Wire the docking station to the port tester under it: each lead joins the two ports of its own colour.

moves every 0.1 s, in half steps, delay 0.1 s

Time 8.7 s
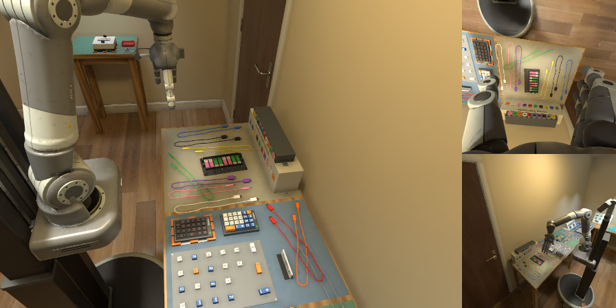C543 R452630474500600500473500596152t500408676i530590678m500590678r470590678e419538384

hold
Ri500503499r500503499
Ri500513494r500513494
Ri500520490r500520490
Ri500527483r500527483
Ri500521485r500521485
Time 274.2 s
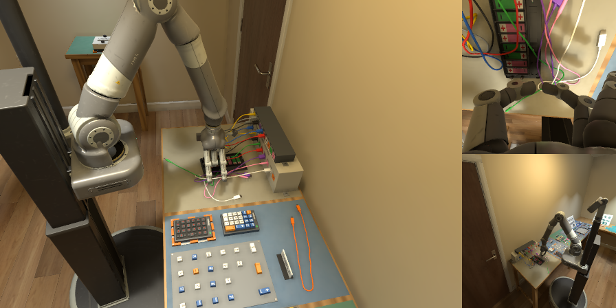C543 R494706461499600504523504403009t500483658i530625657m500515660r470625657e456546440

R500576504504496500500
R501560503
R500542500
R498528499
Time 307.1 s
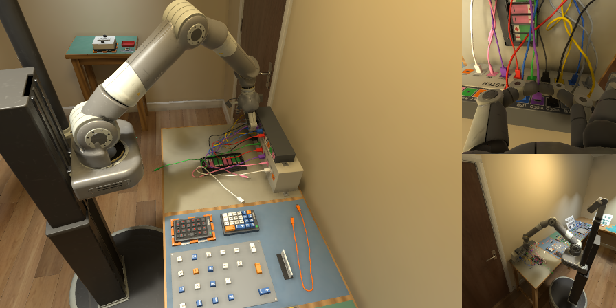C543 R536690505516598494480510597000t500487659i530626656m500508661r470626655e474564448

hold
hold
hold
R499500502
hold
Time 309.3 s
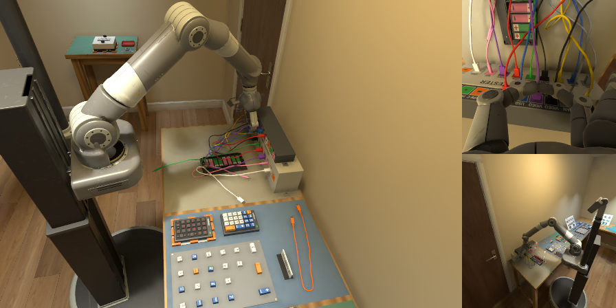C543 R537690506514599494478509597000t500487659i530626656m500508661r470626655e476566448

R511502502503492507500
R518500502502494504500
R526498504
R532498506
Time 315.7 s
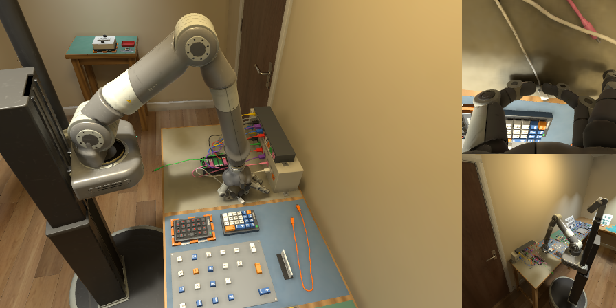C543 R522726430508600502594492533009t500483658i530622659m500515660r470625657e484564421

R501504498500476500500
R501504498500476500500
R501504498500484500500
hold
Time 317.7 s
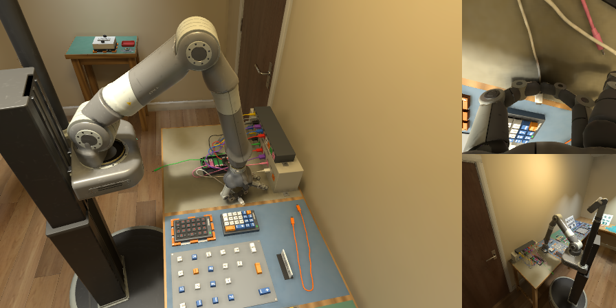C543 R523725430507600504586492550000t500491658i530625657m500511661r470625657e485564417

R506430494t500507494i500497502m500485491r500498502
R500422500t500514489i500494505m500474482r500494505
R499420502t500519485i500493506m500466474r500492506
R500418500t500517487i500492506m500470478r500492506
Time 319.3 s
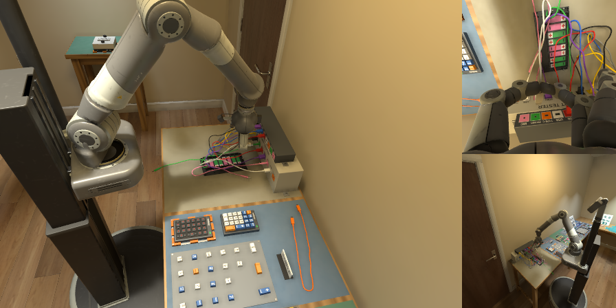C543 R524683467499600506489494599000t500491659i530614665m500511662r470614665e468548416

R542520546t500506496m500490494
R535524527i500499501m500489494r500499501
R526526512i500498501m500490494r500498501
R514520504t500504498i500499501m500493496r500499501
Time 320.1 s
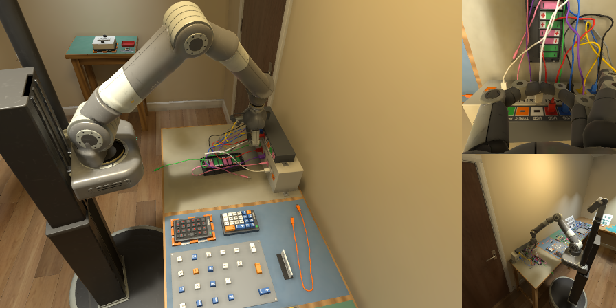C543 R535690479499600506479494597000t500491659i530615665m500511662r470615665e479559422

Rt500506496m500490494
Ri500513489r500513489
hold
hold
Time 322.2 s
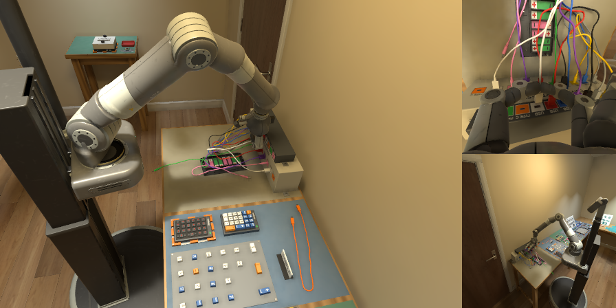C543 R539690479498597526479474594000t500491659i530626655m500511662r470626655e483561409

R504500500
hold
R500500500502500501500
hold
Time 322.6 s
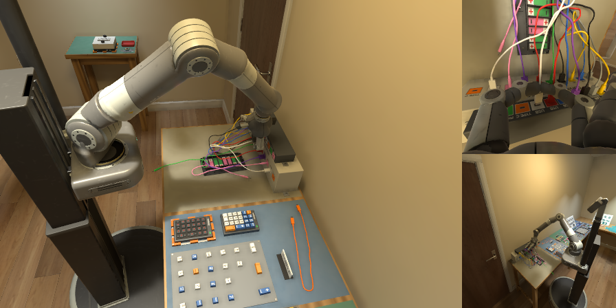C543 R540690479498595531479469593000t500491659i530626655m500511662r470626655e484563406

hold
hold
hold
hold
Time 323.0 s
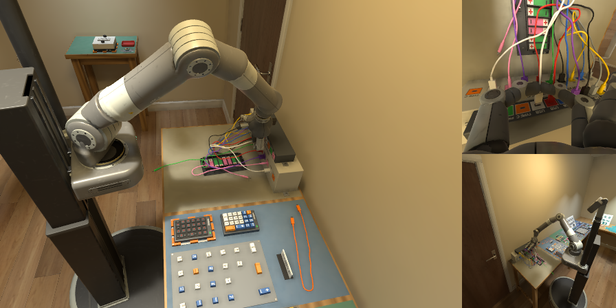C543 R540690479497595531479469593000t500491659i530626655m500511662r470626655e484563405

hold
R504502500
R506502502
R506504502
R506504502
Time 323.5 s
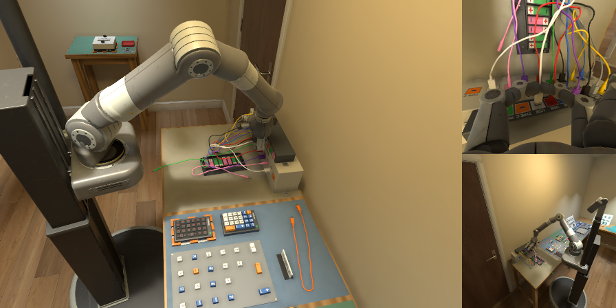C543 R541691480497595531479469593000t500491659i530626655m500511662r470626655e485564405

R505502503
R505502503
hold
R503500499
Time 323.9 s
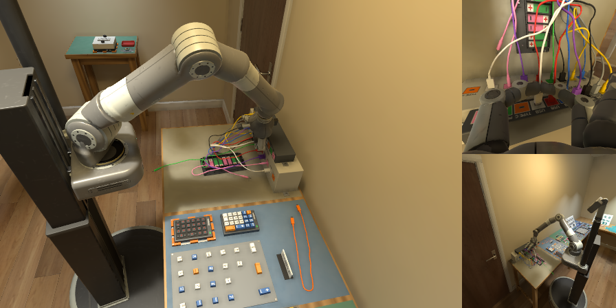C543 R541691480497595531479469593000t500491659i530626655m500511661r470626655e486565406

hold
hold
hold
R503500499504500500500
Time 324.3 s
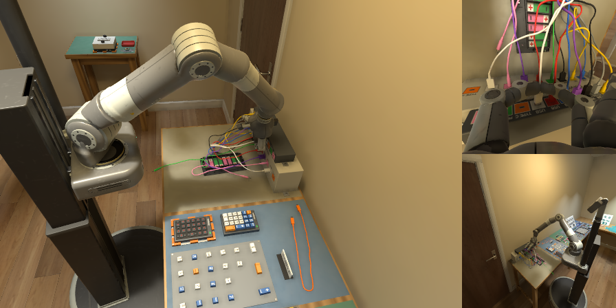C543 R541691480497595531479469593000t500491659i530626655m500511661r470626655e486565406

R506500499511498502500
R507500497512498503500
R507498500511498502500
R506498502
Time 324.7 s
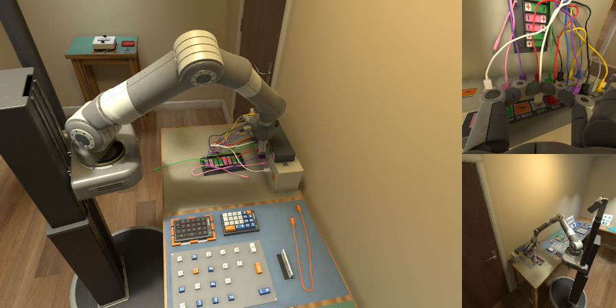C543 R542691480495593538479462590000t500491659i530626655m500511661r470626655e487567402

R509498501
R511500502
R511500502
hold
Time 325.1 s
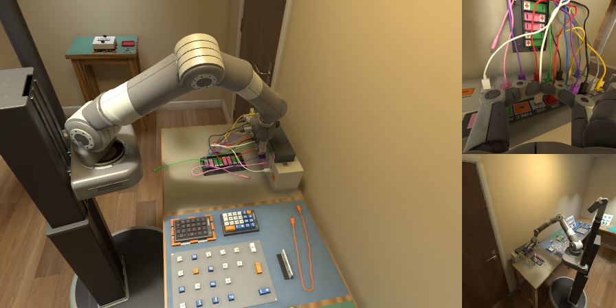C543 R542692480495592539478461589000t500491659i530626655m500511661r470626655e488568400

hold
hold
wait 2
R507498500495500497500
R506498502487498494500
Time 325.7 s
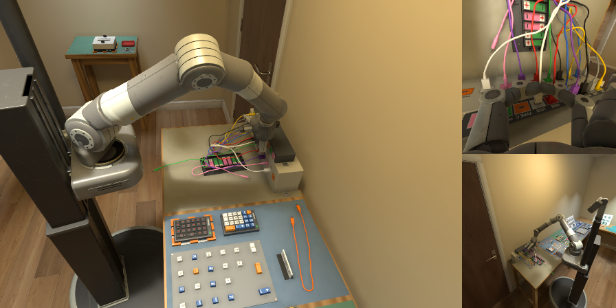C543 R542692480495592538478461590000t500491659i530626655m500511661r470626655e488569400

R505498503481498493500
R503498502481498493500
R503496502480498490500
R502496501480498490500
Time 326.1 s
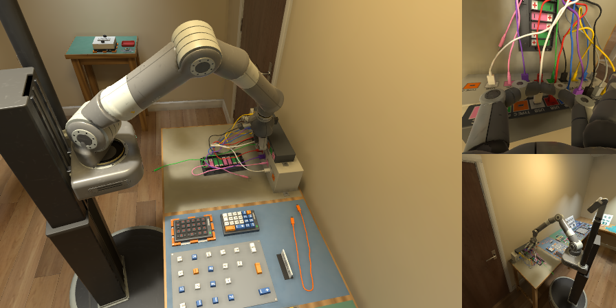C543 R542692480500597524475476594000t500491659i530626655m500511661r470626655e485563411

R501496503483498494500
R503498502484498495500
hold
hold
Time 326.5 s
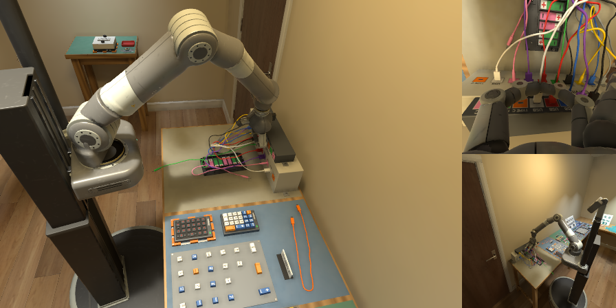C543 R542691480504599515473487595000t500491659i530626655m500511661r470626655e482561419

R503498499
hold
R504498500
R511498502
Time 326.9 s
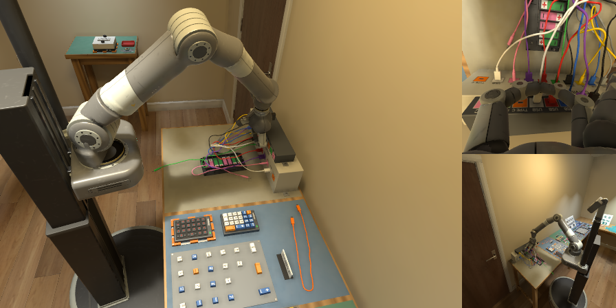C543 R542691480504599514473487595000t500491659i530626655m500511661r470626655e482561419

R519498503
R525498502
R527496503
R530494505
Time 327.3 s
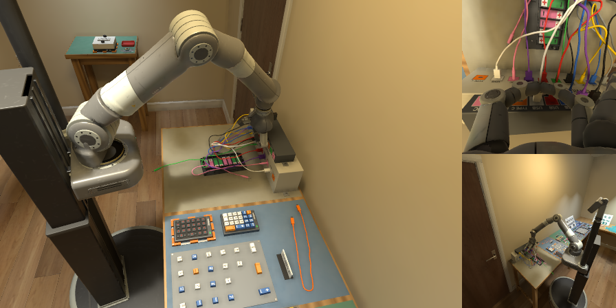C543 R544691481503599514473487595000t500491659i530626655m500511661r470626655e483562419

R535496505
R532496506
R531496508500498496500
hold
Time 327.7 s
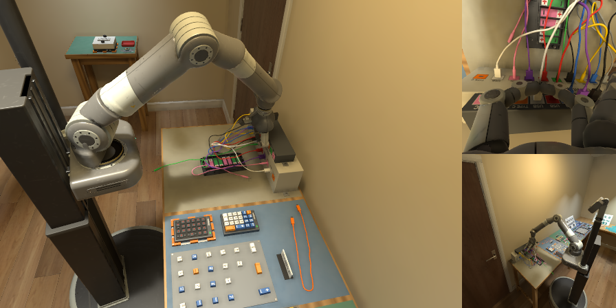C543 R545691481503599514473487595000t500490659i530626655m500510661r470626655e484564419

hold
R521498504501500498500t500492498i500499501m500505499r500498502
R512498503t500491498m500506499
R503496499500498500500t500490498m500507499r500499501
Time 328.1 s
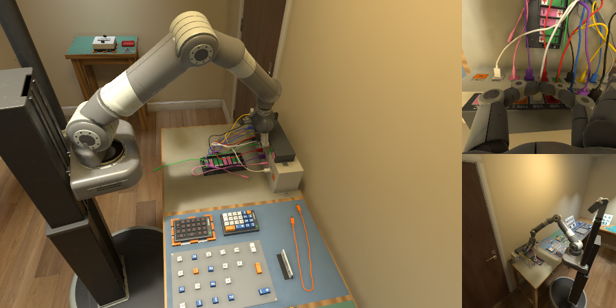C543 R545691481503599514473487596001t500487658i530626656m500511660r470625656e484563420

R494490498499498502500i500499501m500503501
R488474493t500495500
R478458491501502503500t500500501m500499501
R453458489499510502500t500503501m500499500
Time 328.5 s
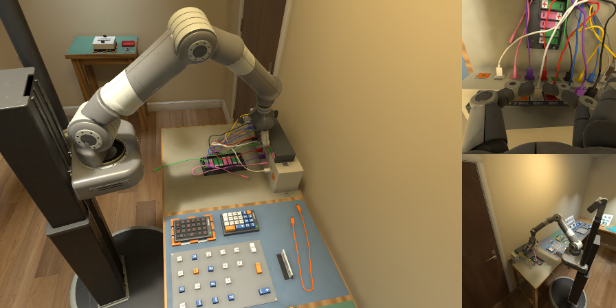C543 R543687480503599514473487595013t500479657i530625657m500516660r470625657e482561419

R433470486499522502500
R443480485497546501500
R470486484496568502500
R484490485496578502500
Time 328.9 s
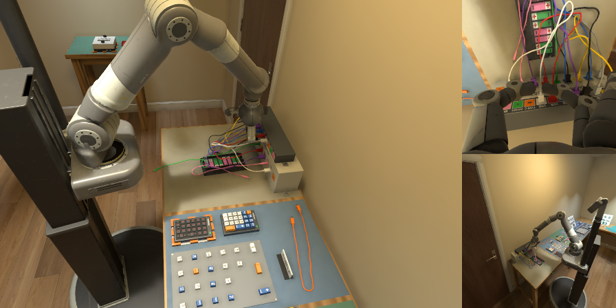C543 R532681476506599512499488599010t500482658i530625657m500515660r470625657e471550419

R489494484496580502500
R489494484498578503500
R489498484498580503500
R489500484498580503500
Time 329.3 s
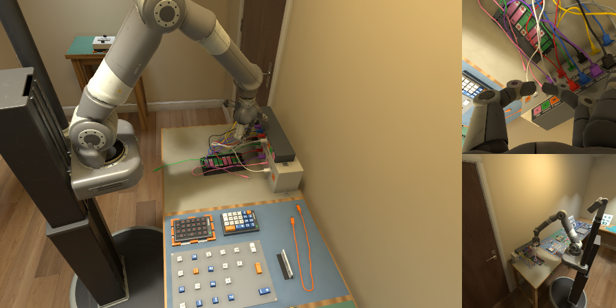C543 R529679473509599505557491581009t500483658i530625657m500515660r470625657e463546425

R488502485498580503500e490496520
R489504484500580504500e494500517
R490508482500578504500
R491510485500578504500
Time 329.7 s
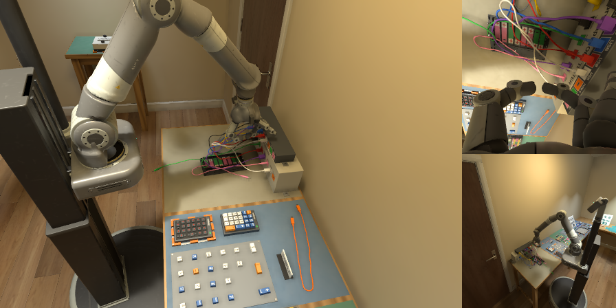C543 R527680469507600499594494532009t500483658i530625657m500515660r470625657e460545430

R491512485501580503500
R490514482501580503500
R488516481501580503500
R489518484503580502500
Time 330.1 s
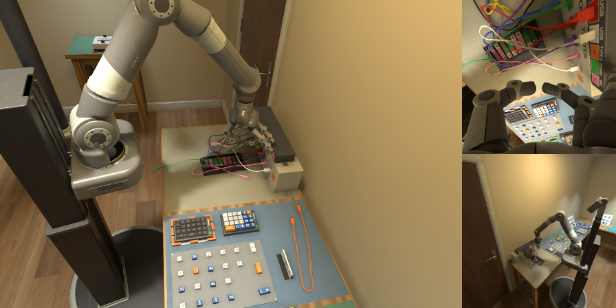C543 R524683465503600497596496471009t500483658i530625657m500515660r470625657e459545435

R491522485503580502500
R490524482502578501500
R490526482502578501500
R489526484503576499500
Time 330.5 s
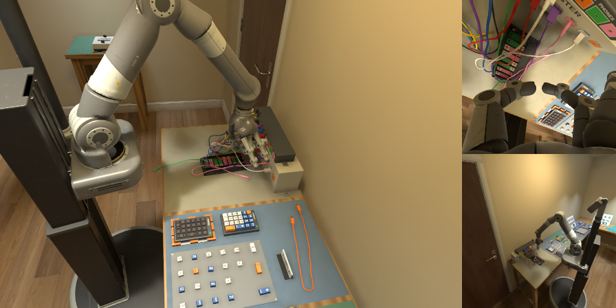C543 R522688461500600498561498421009t500483658i530625657m500515660r470625657e459547438

R491526485503570499500
R491520487503552499500
R495514492501534498500
R498506496500516500500
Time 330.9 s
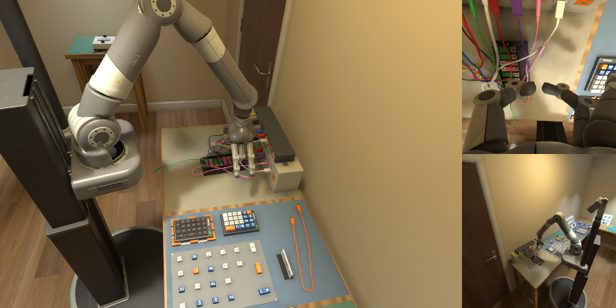C543 R520693458499600500518500402009t500483658i530625657m500515660r470625657e459548441

R498502499
R500500500500500500500
hold
hold
R502526497
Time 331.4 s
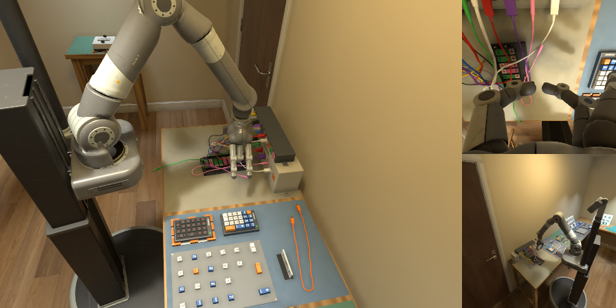C543 R520694458499600500513500401009t500483658i530625657m500515660r470625657e459549442

R505554496
R506572494500502500500
R507578497501504498500
R508578498
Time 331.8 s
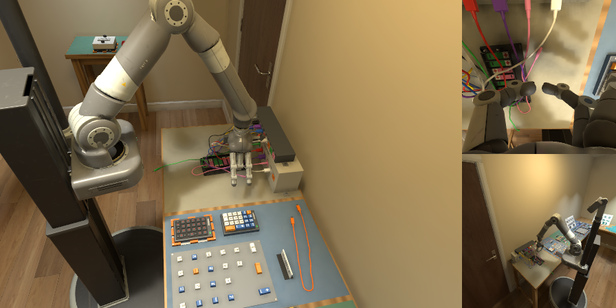C543 R521706457499600500512500401009t500483658i530625657m500515660r470625657e466554445

R513572501
R518562509e540546508
R521550511499500497500e532542509
R520536513
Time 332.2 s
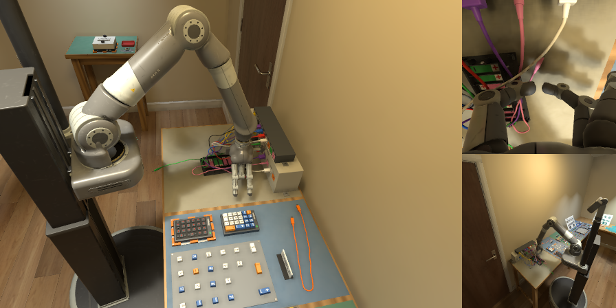C543 R525723459500600500512500401009t500483658i530625657m500515660r470625657e477568448

R520524513
R514518509
R505516503
R500510500
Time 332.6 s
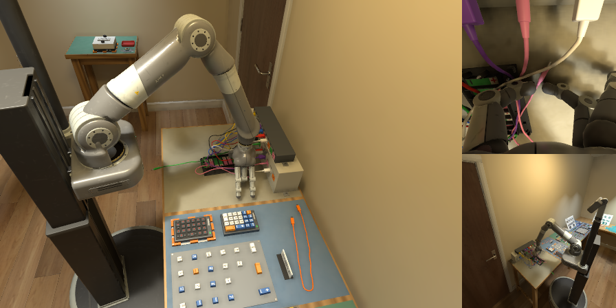C543 R528727460500600500512500401009t500483657i530625657m500515660r470625657e480571450

hold
hold
Rt500499502
hold
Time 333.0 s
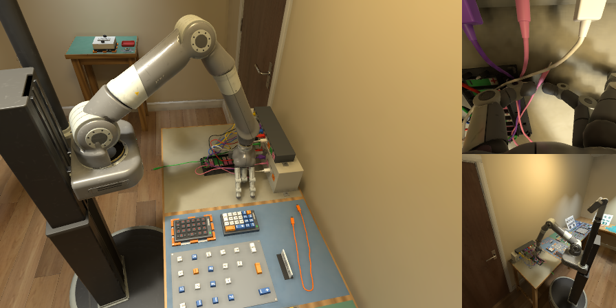C543 R528727461500600501512501401009t500483657i530625657m500515660r470625657e480572449

hold
R500506500
hold
Rt500504501m500495500
Rt500505500
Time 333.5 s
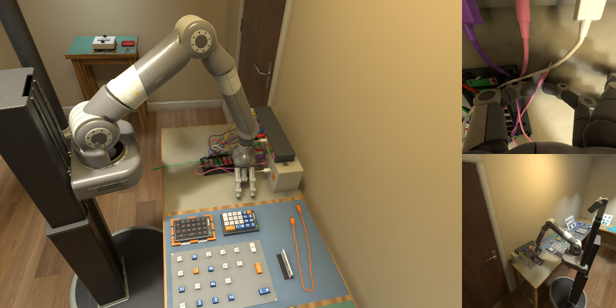C543 R528727461501600501512501401009t500483658i530625657m500515660r470625657e481572449

Rt500505500m500495500
Rt500500499m500495500
Rt500499500m500494500
R500498496t500502499m500497498r500499501
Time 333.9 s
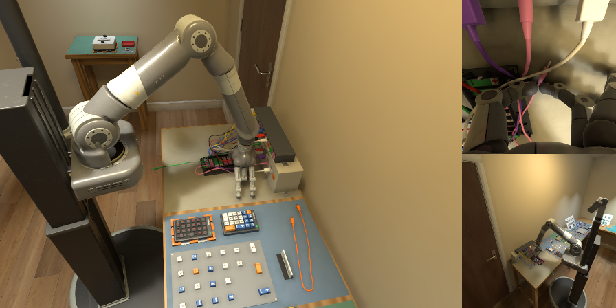C543 R528727461501600501512501401000t500485658i530625657m500509661r470625657e480572449

R499488494497502501500t500504499i500497503m500496497r500497503
R493484489496508500500t500505499i500495504m500496497r500495504
R487484483493516500500t500505498i500495504m500495497r500495505
R483486482493518500500i500496503m500494496r500495504
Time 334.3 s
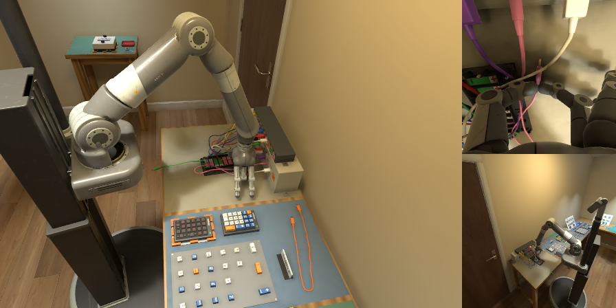C543 R527724459501600499508499400000t500487658i530621660m500508660r470621660e479570450

R485488483493516500500t500505498i500496503m500493496r500495504
R490492489496510500500t500505497i500496503m500492495r500497502
R496498495t500506497i500496503m500491495r500497502
Rr500497502
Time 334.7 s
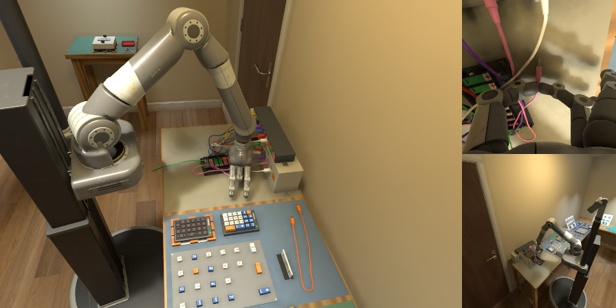C543 R524722456501600495498495400000t500487658i530616664m500508660r470616664e475568453

Rt500507496i500497502m500490494
hold
Rt500507496i500498502m500488493r500498501
hold
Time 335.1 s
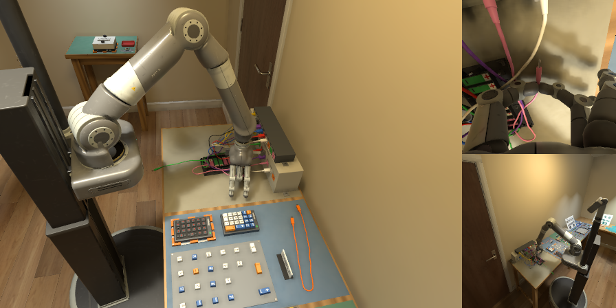C543 R524722456500600495498495400000t500488658i530613666m500508660r470614666e475568453

Rt500508495i500498501m500487492r500498501
R498500496499502502500t500509495m500486491r500498501
R485496486499514502500i500498501m500485491r500498501
R470494472497530501500
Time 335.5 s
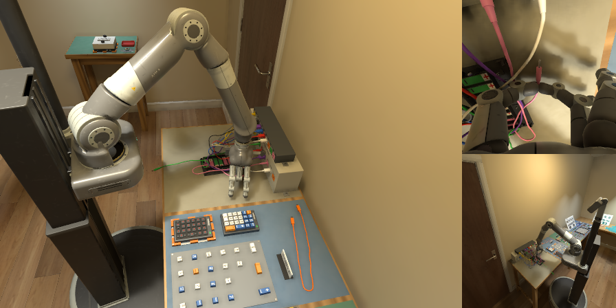C543 R524722455500600495496495400000t500488658i530611667m500508660r470611667e475568453

R457492459497542501500t500510494i500498501m500484490r500499501
R447492452497550501500t500511493i500498501m500483489r500499501
R443496455498552499500
R445502460500548500500t500512493i500498501m500481488r500498502
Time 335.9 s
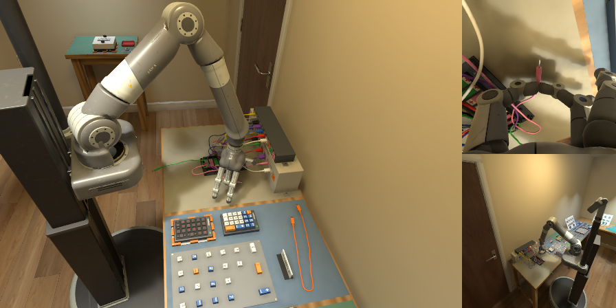C543 R514721446497600493463493408000t500488658i530609668m500508660r470609668e471564453

R446510466502544501500
R448514470503542499500t500513492i500498502m500480486r500497502
R452514475502538497500
R458516476501532498500t500514491i500498502m500478485r500498501
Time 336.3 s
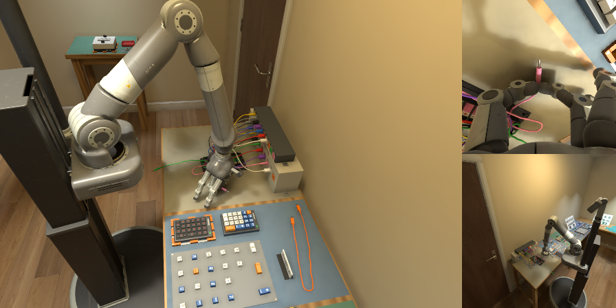C543 R502723438497600496433495426000t500488658i530607670m500508661r470607670e471561449

R475520487502518501500
R493520496t500515490i500498501m500477483r500498501
R500512500
Rt500516489m500476482r500497502
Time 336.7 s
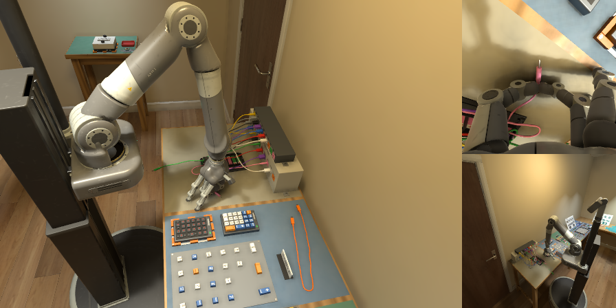C543 R498727436496600497425495434000t500488658i530607671m500508661r470606670e475562445

R500502500501498498500i500496502m500475482
R502502501
R500500500500500500500t500517488i500495502m500474480r500496502
hold
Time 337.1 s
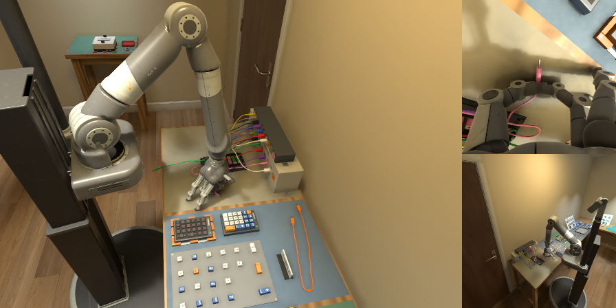C543 R498727436495600496425494434000t500488658i530606671m500508661r470605671e474563446

Rt500518488i500496502m500473479r500496502
hold
R500500500500500500500t500519487i500496503m500471478r500495502
hold
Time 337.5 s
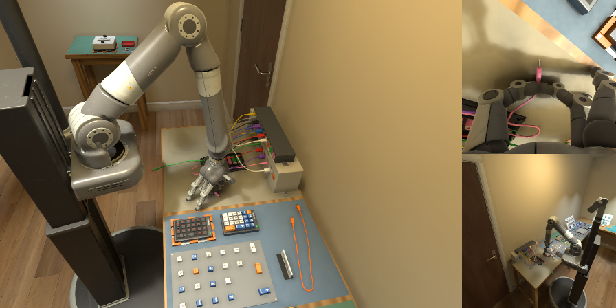C543 R497727436495600496425493434000t500488658i530603672m500508661r470604672e474563447

Rt500519486i500495502m500470476r500496502
hold
Rt500520485i500496502m500469475r500497502
Rt500517487i500499501m500472478r500499501
Rt500507493i500506497m500487489r500506497
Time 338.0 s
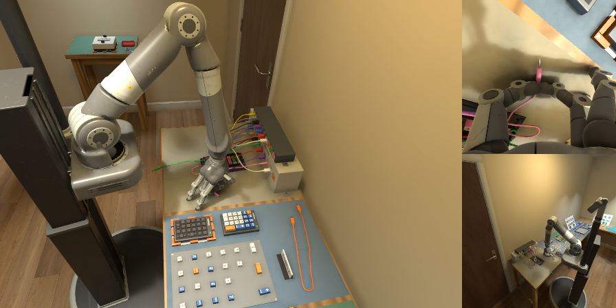C543 R497727436494600495425493434000t500488659i530602673m500508661r470602673e473563448

Rt500497498i500511493m500503497r500513493
Rt500493500i500520486m500508499r500515490
Rt500493500i500519486m500510500r500517487
Rt500494501i500512491m500508501
Rt500498501i500505496m500503501r500510491
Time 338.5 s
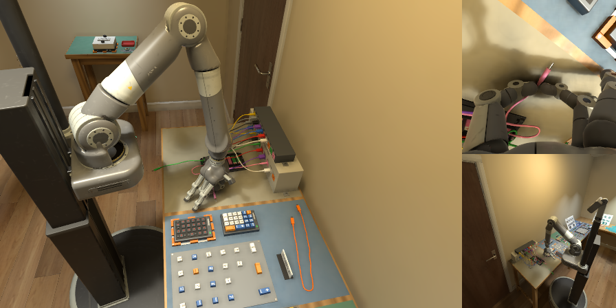C543 R497727436495600496425493434007t500483658i530620661m500514659r470616665e474563447

Rm500500501r500504496
Rm500499500r500502498
Rt500501500r500504497
Rm500499500
